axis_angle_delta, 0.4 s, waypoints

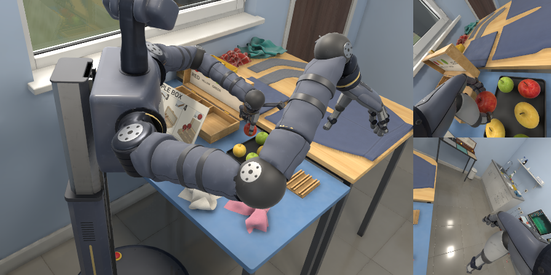R 568 -224 536, 0 0 -100, 100 0 0, 96, tips 15 -12 123, 21 106 124, 4 106 125, -13 107 122, -28 104 102. L 484 353 118, 0 0 -100, -14 -99 0, 48, tips 15 -14 124, 24 -77 126, 6 -76 125, -10 -43 56, -22 -42 51. Base. Camera 121 -965 1061, 11 79 -60, 99 -9 7

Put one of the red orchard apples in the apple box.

right position: 0.0 0.0 0.0
left position: -11.5 9.7 2.0; rotation: 0.48 0.12 0.87 0.1; gripper: 3.4; thumb: 0.1 -1.2 -0.1; index: -0.1 0.6 -0.1; middle: 0.0 0.6 -0.1; ring: 0.0 0.0 0.0; little: 0.0 0.0 0.0
base: 0.0 0.0 0.0
